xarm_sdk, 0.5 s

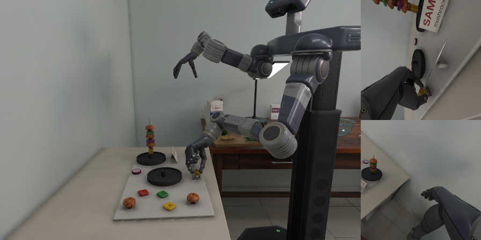R 451 -379 383, 0 0 -100, 100 0 0, 96, tips 15 -12 123, 21 106 124, 4 106 125, -13 107 122, -28 104 102. L 486 166 41, 5 63 -77, -100 8 0, 8, tips 16 -30 124, 16 -63 125, 7 -44 69, -9 -40 61, -21 -40 55. Base. Camera 633 1039 441, -10 -97 -22, -99 11 -2
right.set_servo_cartesian([451.0, -378.7, 382.9, -179.8, 0.1, 90.0])
right.set_gripper_position(850)
right.move_thumb(15.0, -12.0, 123.1)
right.move_index(21.1, 105.7, 124.2)
right.move_middle(4.0, 106.3, 125.3)
right.move_ring(-12.5, 106.7, 121.6)
right.move_little(-28.1, 104.4, 102.2)
left.set_servo_cartesian([485.6, 165.8, 40.8, -179.7, 39.5, -94.3])
left.set_gripper_position(73)
left.move_thumb(15.6, -30.0, 124.3)
left.move_index(16.1, -62.8, 125.1)
left.move_middle(6.6, -43.7, 69.4)
left.move_ring(-9.4, -40.1, 61.1)
left.move_little(-21.2, -39.5, 55.2)
base.move(0.0, 0.0, 0.0)

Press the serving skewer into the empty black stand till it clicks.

right.set_servo_cartesian([450.9, -378.6, 383.0, -179.8, 0.1, 90.0])
right.move_thumb(14.9, -12.0, 123.1)
left.set_servo_cartesian([502.9, 165.1, 63.5, -175.0, 24.8, -86.4])
left.set_gripper_position(0)
left.move_thumb(15.6, -39.9, 121.3)
left.move_index(16.3, -52.8, 122.5)
left.move_middle(6.6, -43.8, 63.7)
left.move_ring(-10.5, -41.2, 57.8)
left.move_little(-21.3, -40.7, 52.1)
base.move(-0.1, 0.0, 0.0)
